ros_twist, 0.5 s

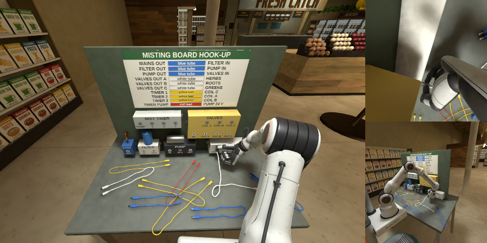R 660 -45 863, 30 89 -34, -6 -34 -94, 0, tips 23 52 154, 26 80 156, 9 63 89, -14 62 79, -31 60 72. Base. Camera 27 159 1584, 81 3 -59, 4 -100 0

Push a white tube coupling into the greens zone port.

twist: {linear: {x: 0.000, y: 0.000, z: -0.002}, angular: {x: 0.00, y: 0.02, z: -0.01}}
gripper: {position: 0.000}
thumb: {thumb_x: -0.006, thumb_y: -0.005, thumb_z: 0.003}
index: {index_x: -0.002, index_y: 0.004, index_z: 0.004}
middle: {middle_x: 0.000, middle_y: 0.000, middle_z: 0.000}
ring: {ring_x: 0.000, ring_y: 0.000, ring_z: 0.000}
little: {little_x: 0.000, little_y: 0.000, little_z: 0.000}
cmd_vel: {linear: {x: 0.000, y: 0.000}, angular: {z: 0.000}}
